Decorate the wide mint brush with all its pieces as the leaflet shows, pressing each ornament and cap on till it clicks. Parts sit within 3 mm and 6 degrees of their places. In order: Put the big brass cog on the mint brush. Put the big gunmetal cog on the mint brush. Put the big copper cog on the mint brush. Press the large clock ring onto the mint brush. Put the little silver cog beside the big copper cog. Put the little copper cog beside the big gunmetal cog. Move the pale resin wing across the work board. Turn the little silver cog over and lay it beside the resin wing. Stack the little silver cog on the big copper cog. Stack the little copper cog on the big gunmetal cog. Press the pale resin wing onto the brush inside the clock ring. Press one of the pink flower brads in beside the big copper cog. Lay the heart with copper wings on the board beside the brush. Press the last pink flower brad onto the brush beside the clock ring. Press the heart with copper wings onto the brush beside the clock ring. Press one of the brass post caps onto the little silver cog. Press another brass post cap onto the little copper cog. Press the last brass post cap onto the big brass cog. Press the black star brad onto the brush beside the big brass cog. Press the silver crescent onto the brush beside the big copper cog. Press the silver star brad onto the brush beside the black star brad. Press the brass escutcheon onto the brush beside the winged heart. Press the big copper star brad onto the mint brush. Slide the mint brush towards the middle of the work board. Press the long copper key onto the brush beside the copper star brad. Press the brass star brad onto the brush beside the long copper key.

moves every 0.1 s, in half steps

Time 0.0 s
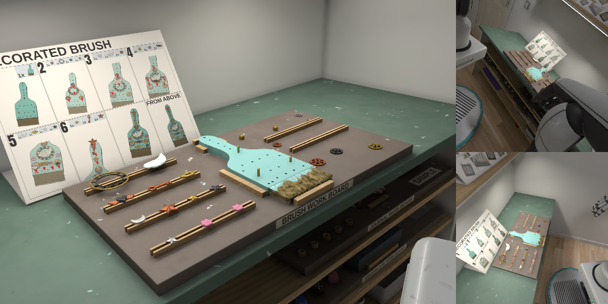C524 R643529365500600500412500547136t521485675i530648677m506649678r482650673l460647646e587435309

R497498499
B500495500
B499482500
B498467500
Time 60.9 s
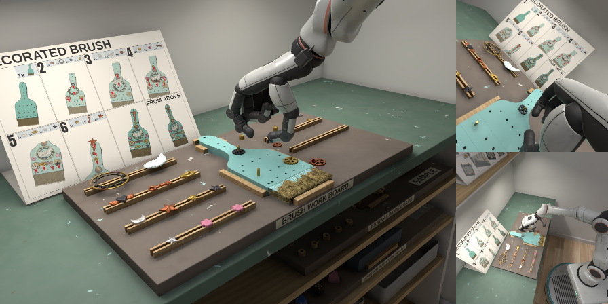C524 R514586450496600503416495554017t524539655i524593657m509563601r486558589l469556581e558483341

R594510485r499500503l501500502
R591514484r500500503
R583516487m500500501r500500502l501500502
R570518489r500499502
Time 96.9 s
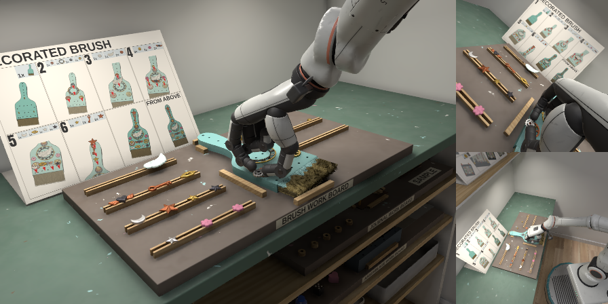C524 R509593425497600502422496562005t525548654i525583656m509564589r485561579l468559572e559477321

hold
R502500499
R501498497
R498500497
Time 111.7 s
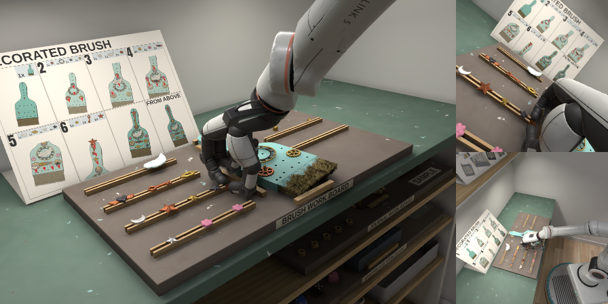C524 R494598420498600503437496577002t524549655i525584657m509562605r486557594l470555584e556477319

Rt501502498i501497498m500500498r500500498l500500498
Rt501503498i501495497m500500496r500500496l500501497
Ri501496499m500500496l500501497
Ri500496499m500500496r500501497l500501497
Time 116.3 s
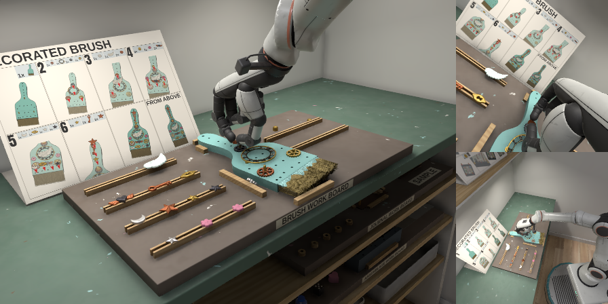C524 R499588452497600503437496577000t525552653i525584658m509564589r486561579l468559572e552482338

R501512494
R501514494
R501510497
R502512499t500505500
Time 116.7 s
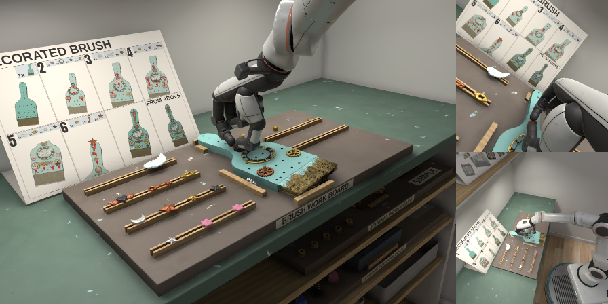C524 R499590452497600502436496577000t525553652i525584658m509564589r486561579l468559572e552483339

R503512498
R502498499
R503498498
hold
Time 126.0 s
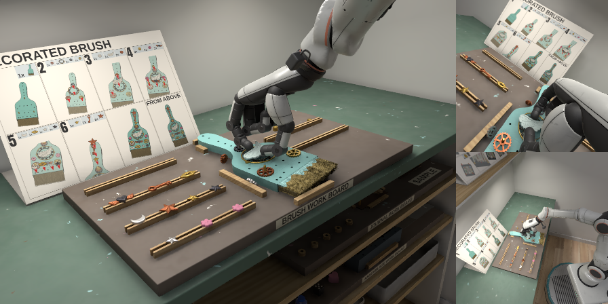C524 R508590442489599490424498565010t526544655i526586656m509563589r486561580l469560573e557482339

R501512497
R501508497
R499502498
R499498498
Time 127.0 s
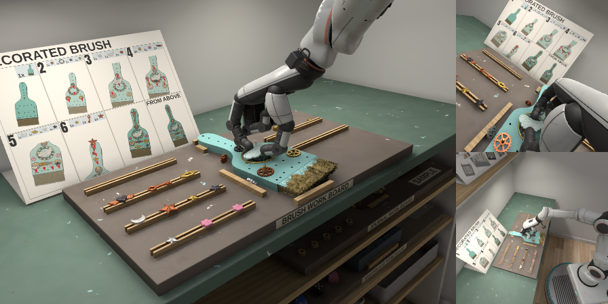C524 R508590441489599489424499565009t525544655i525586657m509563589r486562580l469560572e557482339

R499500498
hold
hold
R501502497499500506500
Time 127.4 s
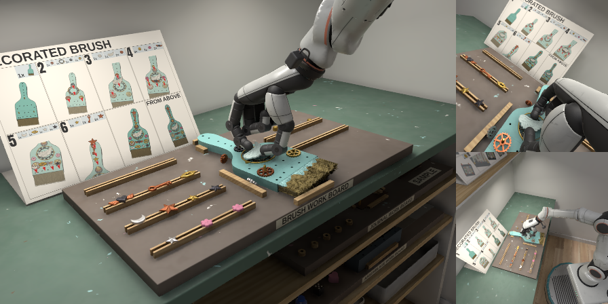C524 R508590441489599489424498565009t525544655i526586657m509563589r486561579l469560572e557482339

R502504499495500511500
R503504501493500514500
R503506501495500513500
R501508502496502508500
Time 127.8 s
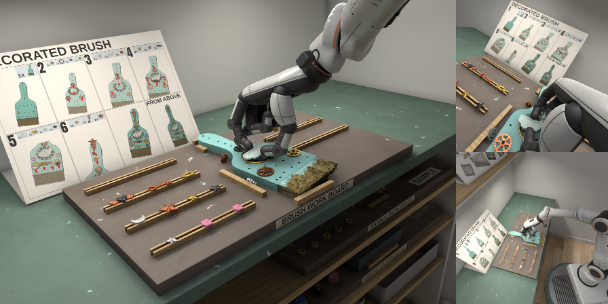C524 R508590441480597485424494565009t525544655i526586656m509563589r486561579l469560572e558483342

R500510500
R502512499
R502516499
R502518499
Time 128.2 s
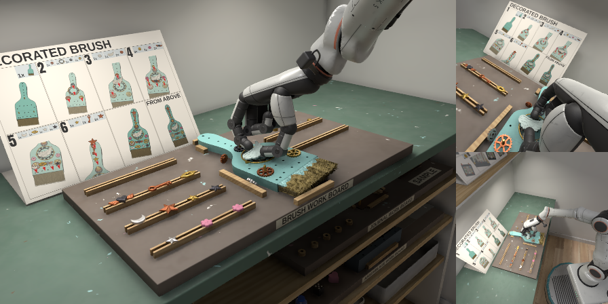C524 R508590442479597485425494566010t526543655i526585655m509564589r486561579l469560572e558484342

R502520499
hold
hold
R502512499
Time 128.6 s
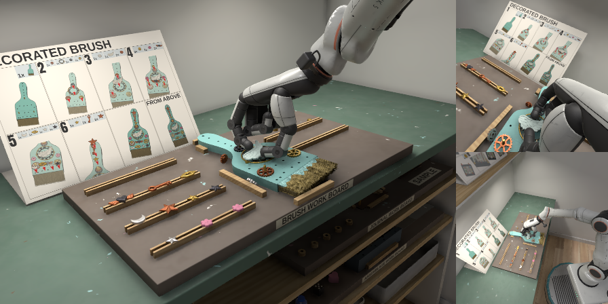C524 R508590442479597485425494566010t526543655i527585655m509563589r486561579l469560572e558484343

R502508499
R502502499
R502498499
hold
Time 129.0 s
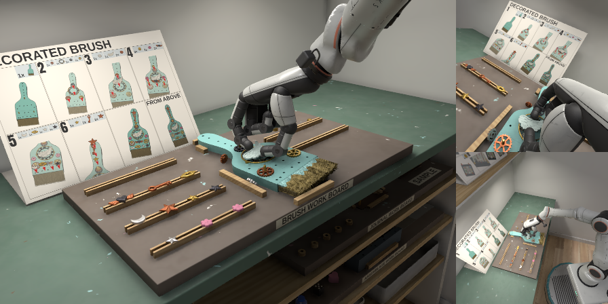C524 R508590442479597485425494566010t525543655i526585656m509563589r486561579l469560572e558484342

hold
R499500498497498499500
R497502499
R497504499
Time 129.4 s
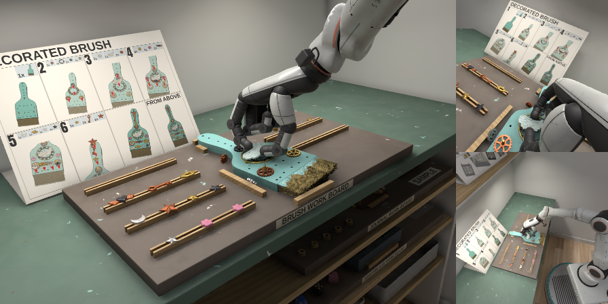C524 R508590442480596483424495565010t525543655i526585656m509563589r486561579l469560572e558484343

R500506500
hold
R500506500499500498500
hold
hold
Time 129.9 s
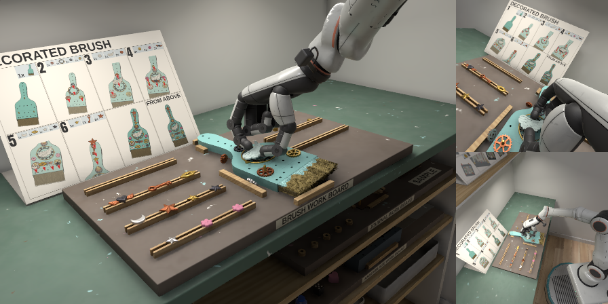C524 R508590442480597483424496565010t525543655i526585656m509563589r486561579l469560572e558484343

hold
R499508498
hold
R502506499
R501506497
hold
R501504497
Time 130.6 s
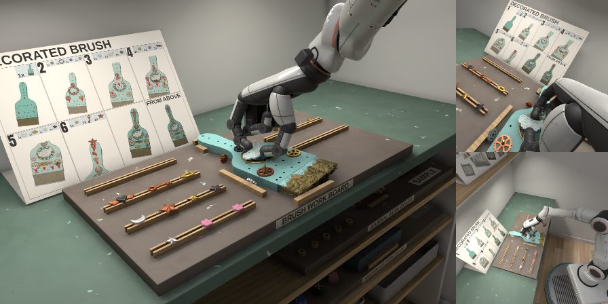C524 R508590441480597483424496565010t525543655i526585656m509563589r486561579l469560572e558484343

hold
R501502502
hold
R502500499
R503498498
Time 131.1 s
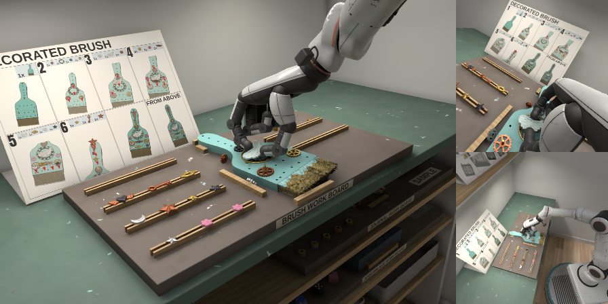C524 R508590442480597483424496565010t525544655i526585656m509563589r486561579l469560572e558484343

R502500499
R500504500
R499504498
R499506498
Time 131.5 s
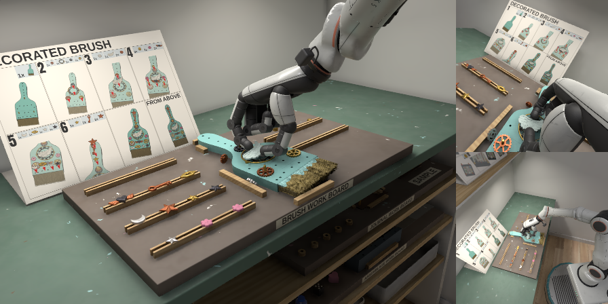C524 R508590442480597483424496565010t525544655i526585656m509563589r486561579l469560572e558484343

hold
R501504497
R498502497
hold
R496500498
R497498499
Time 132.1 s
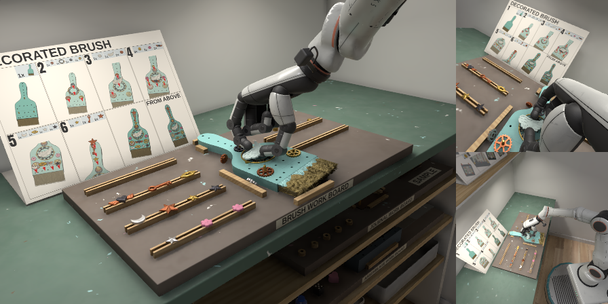C524 R507590442480597483424496565010t525544655i526585656m509563589r486561579l469560572e558484343

R497498499
R498498501t501516494i502484492
R499498503
R498500501
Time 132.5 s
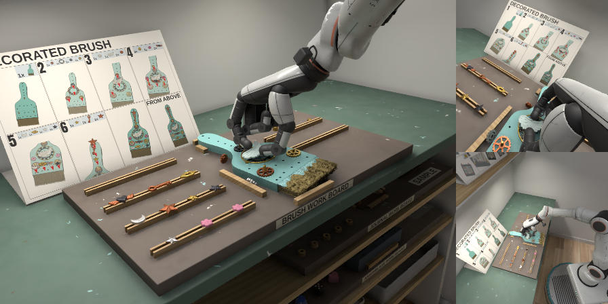C524 R507590442480597483424496565010t525543656i525585656m509563589r486561579l469560572e558484344

R499504498
hold
R501506497
hold
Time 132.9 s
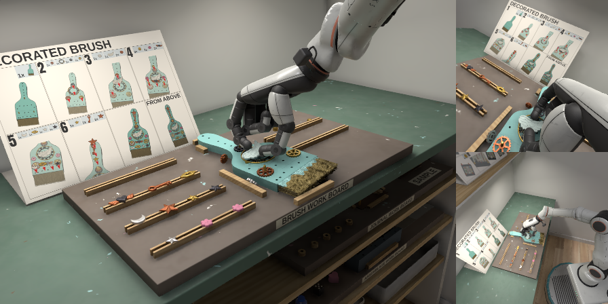C524 R507590442480597483424496565010t525543656i525585656m509563589r486561579l469560572e558484344

R503504498
R506504498
R506504498
R509502499
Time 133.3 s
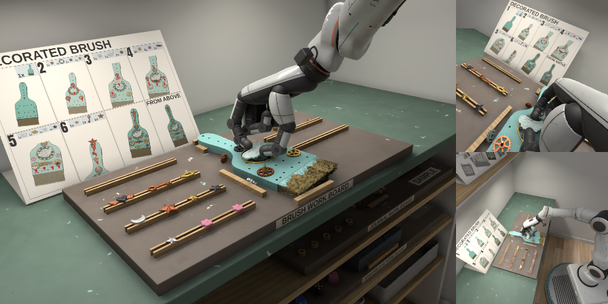C524 R507590442480597483424496565010t525543656i525585656m509563589r486561579l469560572e558484344

R503500498
R499502496
R498504497
R498504497
R499506496
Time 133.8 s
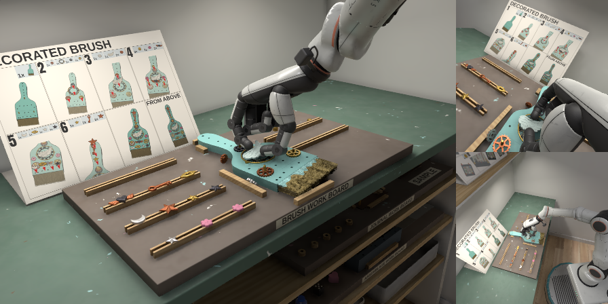C524 R508590442480597483424496565010t525543656i525585656m509563589r486561579l469560572e558484343

R502504496
R504502495
hold
R504502495
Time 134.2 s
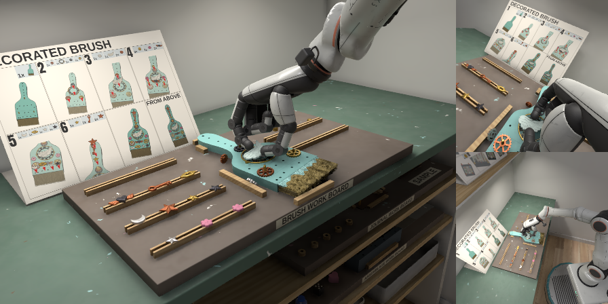C524 R508590442480597483424496565010t525543656i525585656m509563589r486561579l469560572e558484343

R503498493
R503500493
R501498497
R499496498
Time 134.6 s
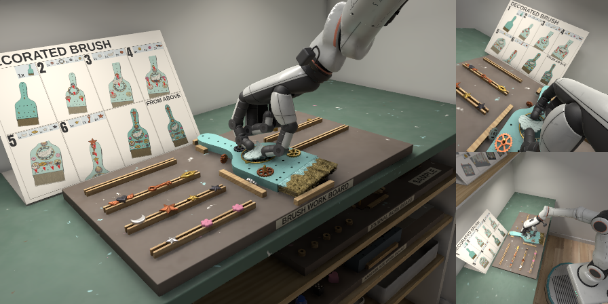C524 R508590441480597483424496565010t525543656i525585656m509563589r486561579l469560572e558484343

R496500498
R496502498
R499504498
R499506498
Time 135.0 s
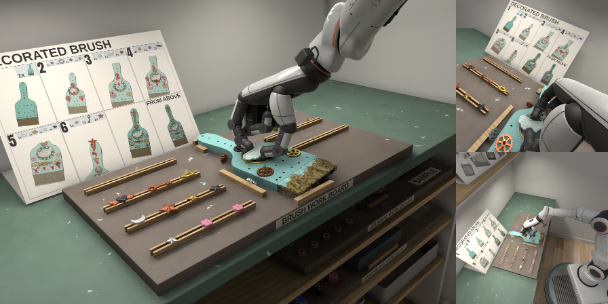C524 R508590441480597483424496565010t525543656i525584656m509563589r486561579l469560572e558484343

hold
R498506497
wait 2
R499504496t500517493
hold
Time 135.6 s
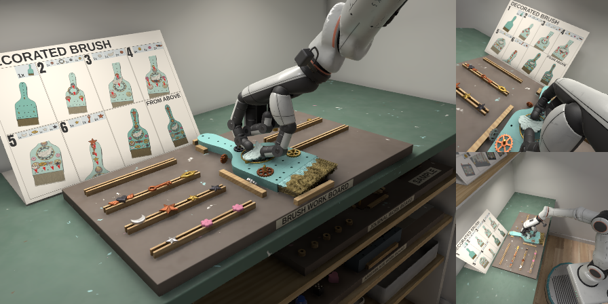C524 R508590441480597483424496565010t525543656i525584656m509563589r486561579l469560572e558484342

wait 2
R498506497
R499504498
R497502499
R496502498501500502500
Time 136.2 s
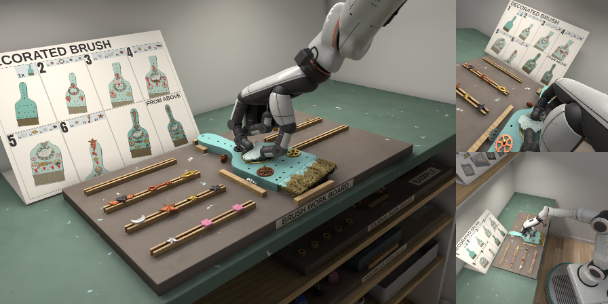C524 R507590441480597483424496565010t525543656i525584656m509563589r486561579l469560572e558484343

R497500499
R497498502
R497500499
R499502496
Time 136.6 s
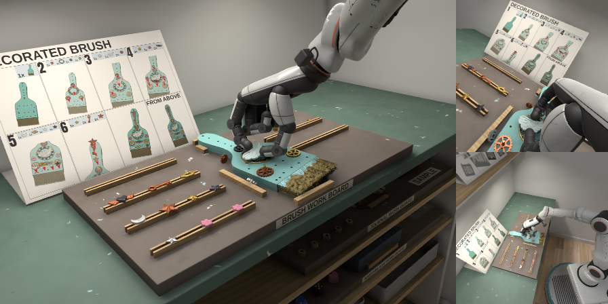C524 R507590441480597484424495565010t524543656i525584656m509563589r486561579l469560572e558484343

R499504496
hold
R499506496
R498504497
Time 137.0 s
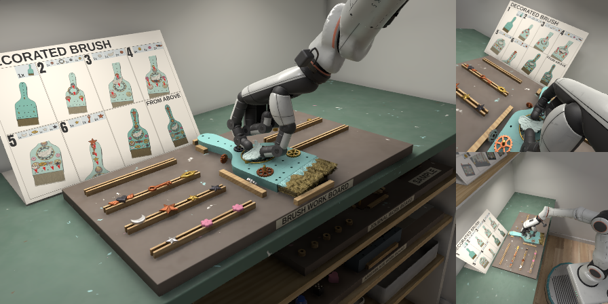C524 R507590441479597484424495565010t524543656i525584655m509563589r486561579l469560572e558484343

R497502502
hold
R500500500
R498500501
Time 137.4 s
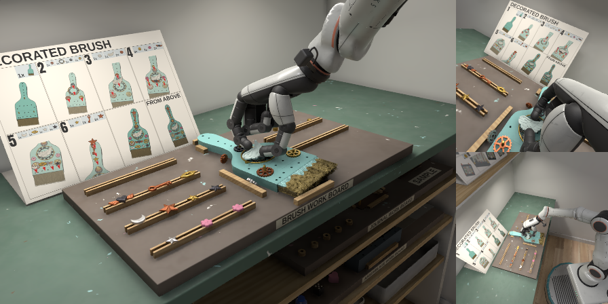C524 R507590442480597484424495565010t524543656i525584656m509563589r486561579l469560572e558484343

hold
R499502498
R499504496
hold
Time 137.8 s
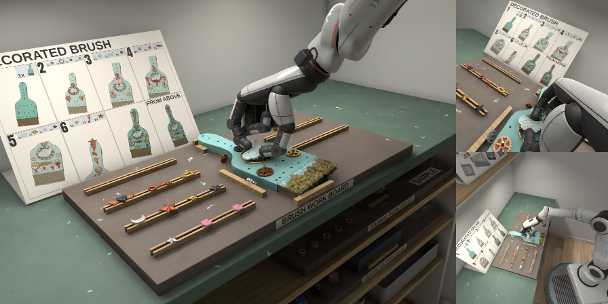C524 R507590442480597484424495565010t524543656i525584655m509563589r486561579l469560572e558484343

R499504498
R501504502
R504504502
R504502502
R504502502
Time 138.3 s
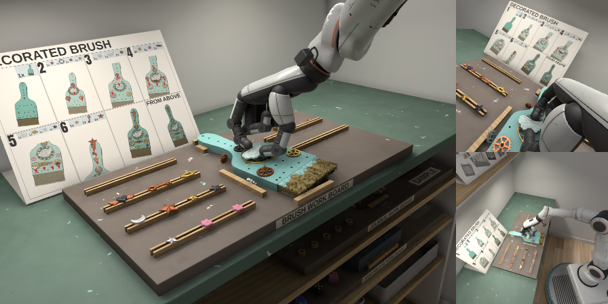C524 R507590442479596484424495565010t525543656i525584655m509563589r486561579l469560572e558484343

R503502501
R502502499
R501504497
hold
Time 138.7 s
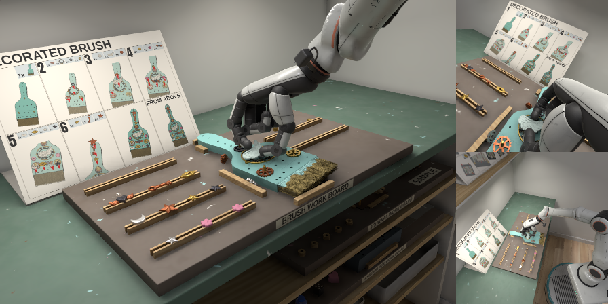C524 R507590442479596484424495565010t525543656i525584655m509563589r486561579l469560572e558484343

R502506499
R504504499
R507502500
R503502498
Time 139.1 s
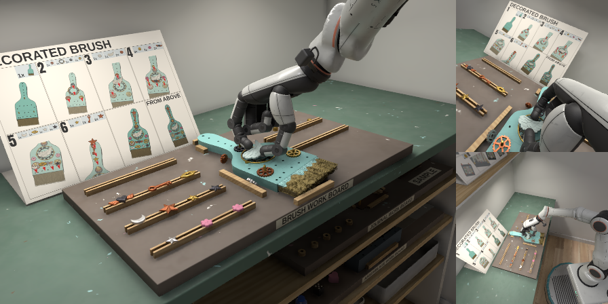C524 R507590442479596484424495565010t524543656i525584655m509563589r486561579l469560572e558484343

R501504497
R501506497
R501506497
hold
R503506498
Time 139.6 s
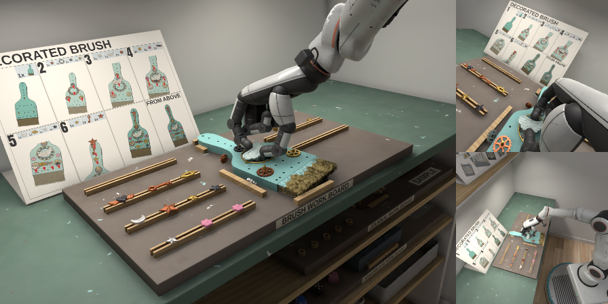C524 R507590442479597484424495565010t524543656i525584655m509563589r486561579l469560572e558484343

R506504498
R509504499
R511504498
R503502498
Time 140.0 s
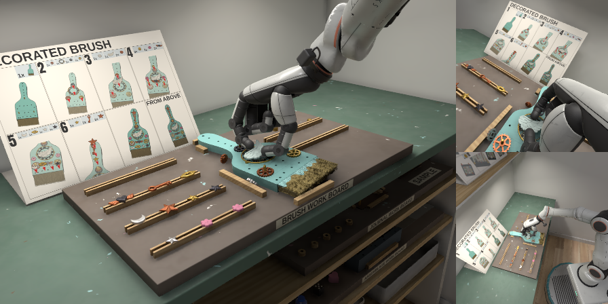C524 R508590442479596484424495565010t524543656i525584655m509563589r486561579l469560572e558484343

R499502498
R499504498
R499504498
R499506498
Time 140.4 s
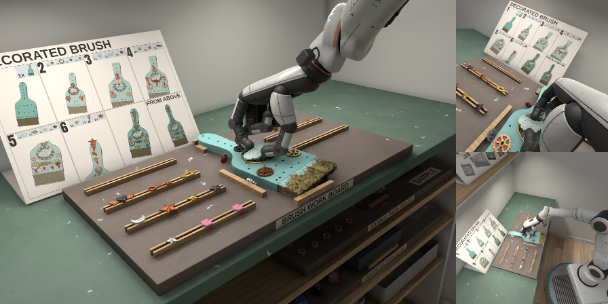C524 R508590442479597484424495565010t524543657i525584655m509563589r486561579l469560572e558484343

R501506497
R504502495
hold
R505502497
